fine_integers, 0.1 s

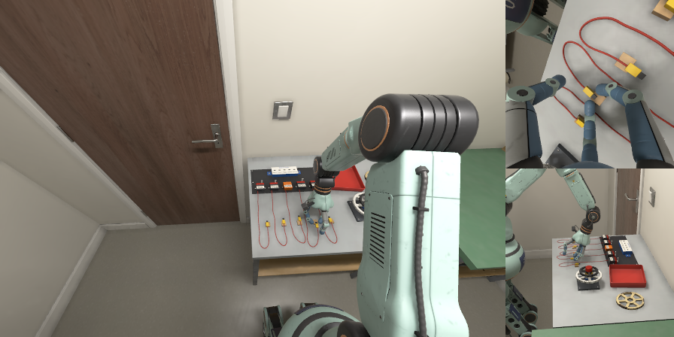R 342 -79 23, -41 0 -91, 91 -1 -41, 42, tips 0 -49 146, 17 10 146, -17 10 147. Base. Camera 51 205 688, 67 -4 -74, -6 -100 0
34177,-7934,2250,-20010,-19723,4284,4218,0,-4861,14648,1668,954,14628,-1685,971,14676,0,0,0

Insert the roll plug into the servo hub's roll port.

33518,-7988,2209,-21017,-19853,3307,4208,0,-4856,14700,1720,962,14631,-1715,1001,14657,-21,11,-1
